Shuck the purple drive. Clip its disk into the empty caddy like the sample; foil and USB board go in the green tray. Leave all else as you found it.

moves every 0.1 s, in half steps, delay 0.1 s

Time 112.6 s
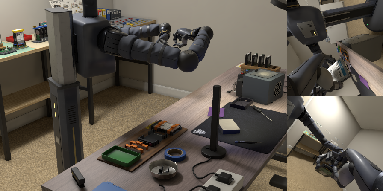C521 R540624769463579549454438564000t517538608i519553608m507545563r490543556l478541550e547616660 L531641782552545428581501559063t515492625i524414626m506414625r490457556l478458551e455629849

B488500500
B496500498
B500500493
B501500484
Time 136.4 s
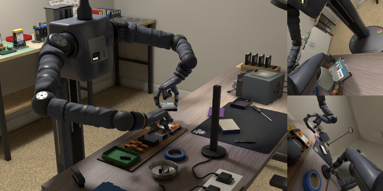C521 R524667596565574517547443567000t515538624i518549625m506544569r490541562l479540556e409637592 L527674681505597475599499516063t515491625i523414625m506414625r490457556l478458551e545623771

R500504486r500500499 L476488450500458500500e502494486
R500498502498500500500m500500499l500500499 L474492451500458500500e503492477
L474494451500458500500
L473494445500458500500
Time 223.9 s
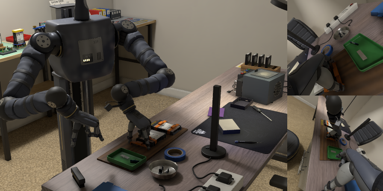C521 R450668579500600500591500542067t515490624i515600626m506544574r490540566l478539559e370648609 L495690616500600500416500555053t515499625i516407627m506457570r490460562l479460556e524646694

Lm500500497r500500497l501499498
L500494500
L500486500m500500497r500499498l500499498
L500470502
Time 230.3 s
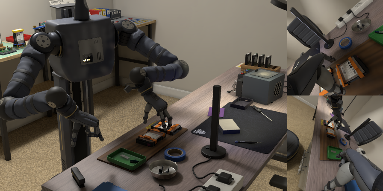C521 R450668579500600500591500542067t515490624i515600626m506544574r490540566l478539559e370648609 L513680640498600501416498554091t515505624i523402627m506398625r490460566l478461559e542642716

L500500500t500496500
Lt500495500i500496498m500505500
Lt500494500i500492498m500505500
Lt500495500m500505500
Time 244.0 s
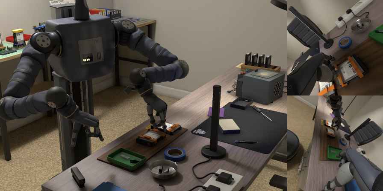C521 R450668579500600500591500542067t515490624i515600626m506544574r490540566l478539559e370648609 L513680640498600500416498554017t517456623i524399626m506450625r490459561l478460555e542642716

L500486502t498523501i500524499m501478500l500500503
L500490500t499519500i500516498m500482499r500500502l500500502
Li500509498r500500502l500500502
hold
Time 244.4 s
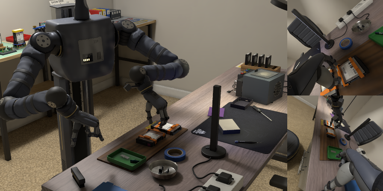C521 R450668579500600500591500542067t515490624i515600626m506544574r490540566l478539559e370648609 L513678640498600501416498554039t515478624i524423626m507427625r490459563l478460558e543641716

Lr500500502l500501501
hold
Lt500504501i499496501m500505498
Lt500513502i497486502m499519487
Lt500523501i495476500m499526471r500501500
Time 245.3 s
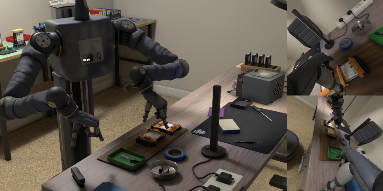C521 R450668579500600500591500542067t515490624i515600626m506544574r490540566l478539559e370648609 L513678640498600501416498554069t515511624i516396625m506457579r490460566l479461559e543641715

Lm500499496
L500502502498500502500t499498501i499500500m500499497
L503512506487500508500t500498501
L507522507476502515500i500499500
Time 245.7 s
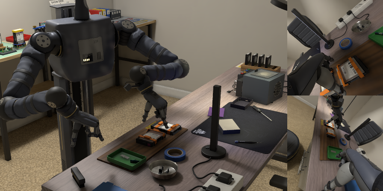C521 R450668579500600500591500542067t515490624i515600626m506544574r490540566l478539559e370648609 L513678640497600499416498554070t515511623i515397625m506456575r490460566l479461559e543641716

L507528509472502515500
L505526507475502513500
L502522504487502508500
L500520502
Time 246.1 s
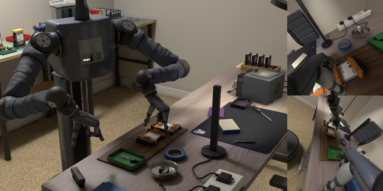C521 R450668579500600500591500542067t515490624i515600626m506544574r490540566l478539559e370648609 L514684641487597481417500555068t515510624i515398625m506456575r490460566l479461559e545645729

L500520500
L500518500e502500502
L500512500
hold
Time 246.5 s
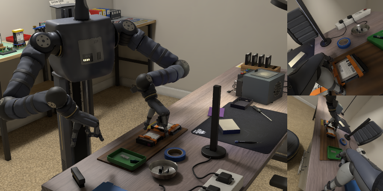C521 R450668579500600500591500542067t515490624i515600626m506544574r490540566l478539559e370648609 L513688641487597480417500556068t515510624i515398625m506456575r490460566l479461559e545647731

hold
hold
Lt500490501i500508501
Lt500486501i500512501
Lt500488500
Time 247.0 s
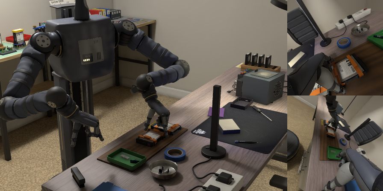C521 R450668579500600500591500542067t515490624i515600626m506544574r490540566l478539559e370648609 L514688641487597480417500556064t515507624i515401626m506456575r490460566l479461559e545646731

Lt500496501i499500500
Lt500481502i500515503m500500497r500499498l500500498
Lt501465499i502533501r500500497
Lt502460497i503541499m500500497l501500497
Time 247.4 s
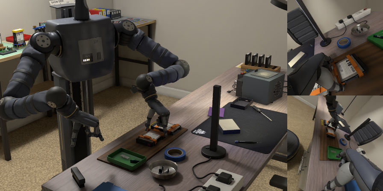C521 R450668579500600500591500542067t515490624i515600626m506544574r490540566l478539559e370648609 L513688641487597480417500555055t515500625i515405627m506456573r490459564l479461558e545646731

Lt502460496m500500497r500500497
Lt502459496m500500497r500500497l501499498
Lm500500497l500500498
Lm500500497r499500497l500500498
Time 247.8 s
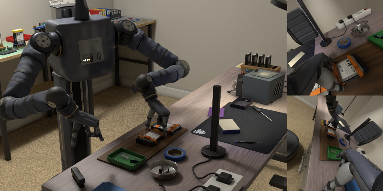C521 R450668579500600500591500542067t515490624i515600626m506544574r490540566l478539559e370648609 L514688641487597480417500555053t515500625i515407627m506456569r491460561l479460555e545646731

L498496500
L498490500m500500497r500499497l500499498
L500486500502500500500
L500484498504500498500t503460496m500500497l500499498
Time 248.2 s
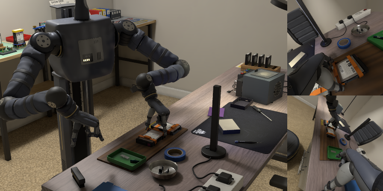C521 R450668579500600500591500542067t515490624i515600626m506544574r490540566l478539559e370648609 L513687641487597480417500555053t515499625i516407627m506456565r490459558l479460553e545646731

L498488496511500493500
L495494495522500485500m500499498r499499499l500499499
L495496493528500483500
L497498492530500480500
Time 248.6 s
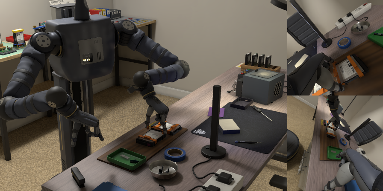C521 R450668579500600500591500542067t515490624i515600626m506544574r490540566l478539559e370648609 L513685640494600492417499555054t515500625i516407627m506455563r490459557l478459551e544645725

L497500494532500480500r500498499
L495498495532498480500
L495498495530498480500
L495500493530500480500e477476440
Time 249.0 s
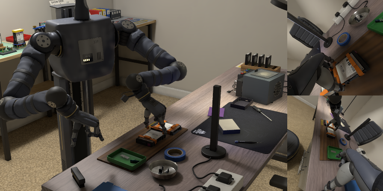C521 R450668579500600500591500542067t515490624i515600626m506544574r490540566l478539559e370648609 L513684640508598516416498554054t515500625i516407627m506455562r490457556l478458551e539643710

L495502493530500480500e482452434
L495500493530500480500e483426427
L497498494524500485500t504459496e485434443
L500498498
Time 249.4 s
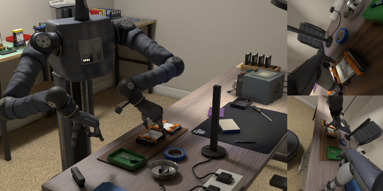C521 R450668579500600500591500542067t515490624i515600626m506544574r490540566l478539559e370648609 L513684639523590537416499554054t515500625i516407627m506455562r490457556l478458551e535633696

hold
hold
L500500500500500500500
hold
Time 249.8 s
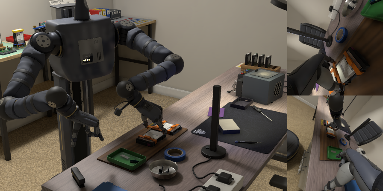C521 R450668579500600500591500542067t515490624i515600626m506544574r490540566l478539559e370648609 L513684639523589540416498554054t516500625i516407627m506455562r490457556l478458551e534629693

hold
hold
L498504500e500492496
L496506500e497490492
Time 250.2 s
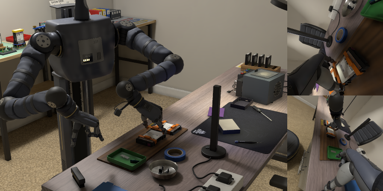C521 R450668579500600500591500542067t515490624i515600626m506544574r490540566l478539559e370648609 L513684639524589540416498554054t516500625i516407627m506455562r490457556l478458551e534629692

L498508500500498498500e497488492
L500510500e497488492
L500510500e499490494
L500510502e500492496
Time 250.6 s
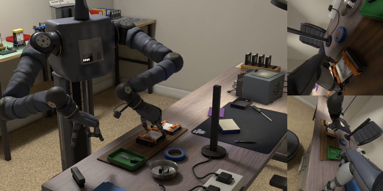C521 R450668579500600500591500542067t515490624i515600626m506544574r490540566l478539559e370648609 L512686639524588540415499553054t516500625i516407627m506455562r490457556l478458551e533626691

L500512502e500492496
L498512502e497492494
L500500500e500502502
hold
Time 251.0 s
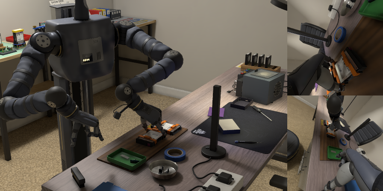C521 R449668579500600500591500542067t515490624i515600626m506544574r490540566l478539559e370648609 L512687639525588540415500553054t515499625i515407627m506455562r490457556l478458551e533624690

L500502502
hold
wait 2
L500500502
L500498502e502488496
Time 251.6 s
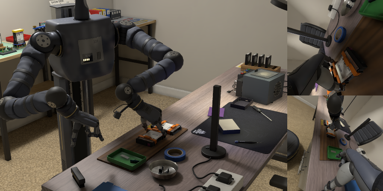C521 R450668579500600500591500542067t515490624i515600626m506544574r490540566l478539559e370648609 L512686639524588540415499553054t516500625i515407627m506455562r490457556l478458551e533625690

L500498502502504500500e504480496
R500498500 L500500504502506500500t501459496i502537498e504482498
Le504490502
hold
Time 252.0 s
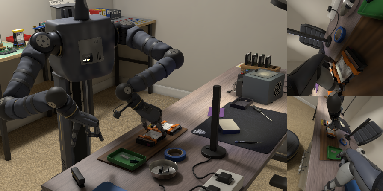C521 R450668579500600500591500542067t515490624i515600626m506544574r490540566l478539559e370648609 L512686639525588540417499555054t516500625i516407627m506455562r490457556l478458551e534621689

hold
hold
hold
L500502502500498500500
L502504502
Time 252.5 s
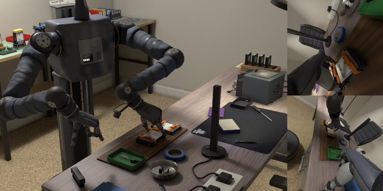C521 R450668579500600500591500542067t515490624i515600626m506544574r490540566l478539559e370648609 L512686640525588540417499555054t515499625i516407627m506455562r490457556l478458551e534621690

L500506500500498500500
L500506500
L500506500
L500506500
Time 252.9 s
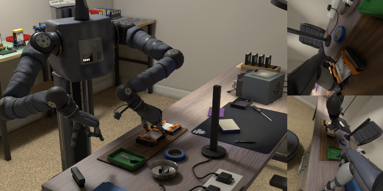C521 R450668579500600500591500542067t515490624i515600626m506544574r490540566l478539559e370648609 L513688640525588540416499554054t515499625i516407627m506455562r490457556l478458551e534622690

L500506500
L500504500
L500502500
hold
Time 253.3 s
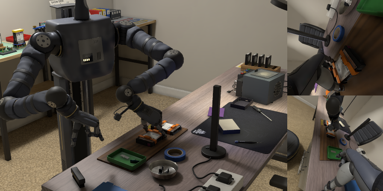C521 R450668579500600500591500542067t515490624i515600626m506544574r490540566l478539559e370648609 L513689640525588540416499554054t515499625i516407627m506455562r490457556l478458551e533623690

hold
Lt502469499i501528500
Lt501490501i500509501
Lt500501500i500499500
Lt500502500i500498500
Lt500503500i500498499
Lt500503500i500498499
Lt500507498i500494498m500501505r500502504l500501504
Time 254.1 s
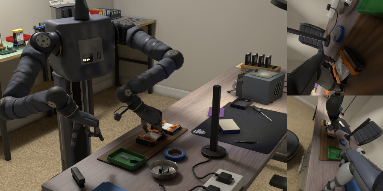C521 R450668579500600500591500542067t515490624i515600626m506544574r490540566l478539559e370648609 L513689640525588540416499554059t516503625i516404627m506455562r490457556l478458551e533623690

Lt500507498i500490497m500502507l500501503
Li500488496m500501509r500502506l501502506
Li500492497m500500506
Li500497499m500499504r500500504l500500503
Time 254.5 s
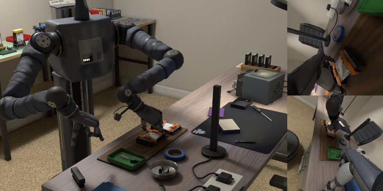C521 R450668579500600500591500542067t515490624i515600626m506544574r490540566l478539559e370648609 L513689640525588540416499554069t515510623i515397625m506457570r490459560l478460555e533623690

Li500499500m500500502r500500502l500500502
Lr500500502
Lm500500501r500500502
hold
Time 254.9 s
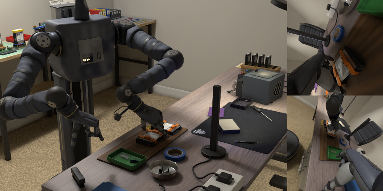C521 R450668579500600500591500542067t515490624i515600626m506544574r490540566l478539559e370648609 L513689640525588540416499554071t515511623i515395624m506457574r490459565l478461559e533623690

hold
hold
hold
Ll500500501
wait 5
L500490502
L500478502
L500472500e506472497
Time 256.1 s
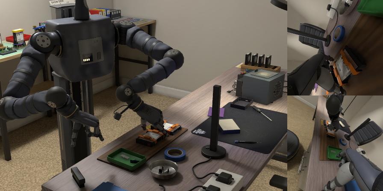C521 R450668579500600500591500542067t515490624i515600626m506544574r490540566l478539559e370648609 L513687640525588540416499554071t515511623i515395624m506456574r490459566l478461560e534622690

L500472500498500500500e505458493
L498474502488502501500e515464506
L498478504474504503500e522470518
L501484508462504502500e529468527
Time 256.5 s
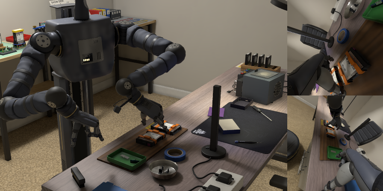C521 R450668579500600500591500542067t515490624i515600626m506544574r490540566l478539559e370648609 L512682640525591534417502555071t515511623i515395624m506456574r490459566l478461560e535615690

L503488510456506501500e532480534
L501490510454506503500
L499490510452506504500
L501492510452506502500
